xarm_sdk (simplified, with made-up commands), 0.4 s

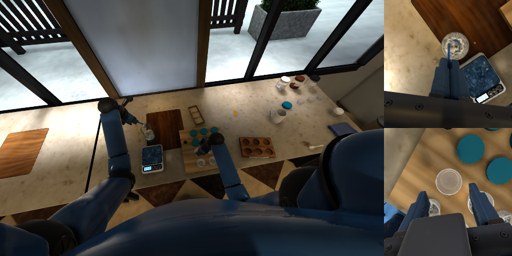R 445 -133 106, 24 24 -94, 70 -71 0, 66. L 624 231 259, 30 -17 -94, -71 -70 -10, 6. Base. Head -10 57. Camera 99 -12 922, 53 -10 -84, -18 -98 0
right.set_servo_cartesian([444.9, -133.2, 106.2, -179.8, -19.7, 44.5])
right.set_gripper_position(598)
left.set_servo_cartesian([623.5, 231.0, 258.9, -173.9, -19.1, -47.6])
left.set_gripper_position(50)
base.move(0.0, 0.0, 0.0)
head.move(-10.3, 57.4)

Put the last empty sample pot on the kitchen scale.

right.set_servo_cartesian([447.8, -130.5, 94.5, -179.7, -19.9, 44.6])
left.set_servo_cartesian([623.5, 230.9, 258.9, -173.9, -19.1, -47.6])
left.set_gripper_position(0)
head.move(-10.3, 57.3)
